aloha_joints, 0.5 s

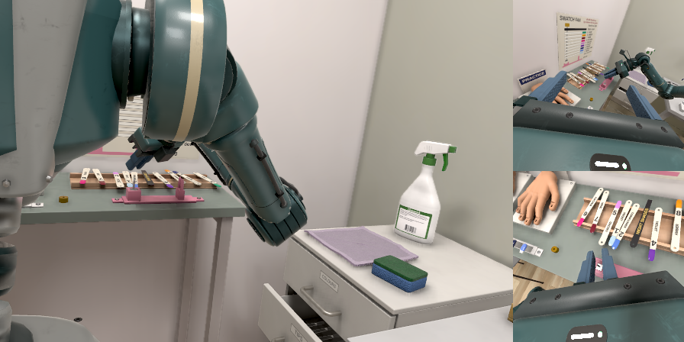R joints 22 37 -15 114 -129 75 -7, 521 -205 88, 58 41 -70, 60 -80 2, 14. L joints 18 21 5 136 -106 77 -13, 416 115 272, 53 -83 -18, -84 -54 4, 110. Torso joints 346. Camera -452 -138 318, 91 -34 -22, -32 -94 13
[0.322, 0.366, 0.090, 2.382, -1.858, 1.338, -0.225, 1.00, 0.388, 0.648, -0.266, 1.984, -2.244, 1.303, -0.121, 0.12, 0.346]

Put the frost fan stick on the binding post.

[0.322, 0.366, 0.090, 2.382, -1.858, 1.338, -0.225, 1.00, 0.557, 0.515, -0.439, 1.913, -2.700, 1.395, 0.146, 0.18, 0.346]
